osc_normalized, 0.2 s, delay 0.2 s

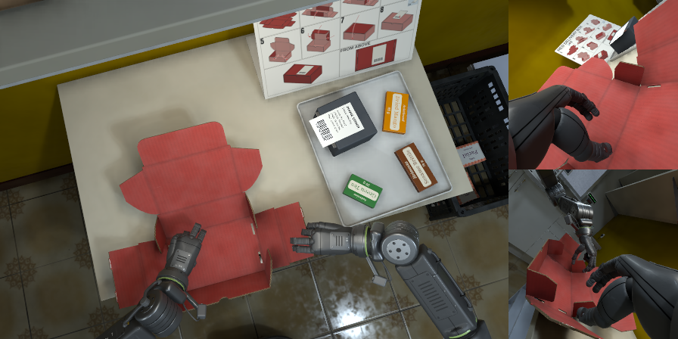R 541 -213 146, 18 45 -88, 18 86 48, 31, tips 13 17 104, 20 61 105, 5 61 105, -8 34 55, -18 33 50. L 598 23 86, 30 -9 -95, -81 51 -30, 41, tips 13 -11 104, 20 -63 105, 5 -66 105, -8 -34 56, -18 -33 50. Base. Camera 539 -101 1052, 20 -4 -98, -21 -98 0

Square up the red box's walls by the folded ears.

[-0.020, 0.056, -0.020, -0.101, -0.043, 0.001, 0.24, 0.001, -0.011, 0.002, -0.003, 0.011, 0.006, 0.000, 0.013, 0.002, 0.006, 0.000, 0.004, -0.006, 0.000, 0.000, -0.027, 0.050, 0.080, 0.094, 0.010, -0.205, 0.24, 0.000, -0.020, 0.000, 0.000, 0.000, 0.000, 0.000, 0.000, 0.000, 0.000, 0.000, 0.000, 0.000, 0.000, 0.000, 0.000, 0.000, 0.000]
